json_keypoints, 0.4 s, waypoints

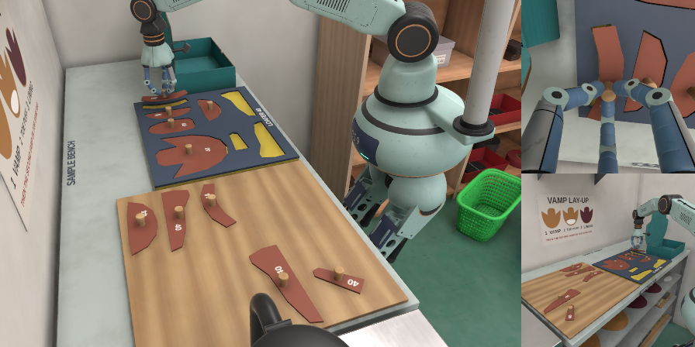R 582 -329 66, -3 -4 -100, 35 93 -5, 12, tips 0 -14 146, 12 7 146, -13 7 146. Base. Camera 639 910 621, -23 -78 -59, -96 29 -1
{"arm": {"points": [585.9, -324.8, 186.0, 576.0, -344.5, 67.0, 587.3, -314.4, 65.4], "thumb": [0.0, -13.6, 145.7], "index": [12.1, 7.3, 145.9], "middle": [-12.9, 6.7, 146.0]}, "base": [0.0, 0.0, 0.000]}

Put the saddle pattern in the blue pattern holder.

{"arm": {"points": [585.5, -327.1, 179.0, 578.3, -342.1, 59.7, 585.3, -323.4, 58.7], "thumb": [0.0, -1.7, 139.8], "index": [-1.9, -0.8, 137.8], "middle": [1.9, -2.3, 137.1]}, "base": [0.0, 0.2, 0.000]}
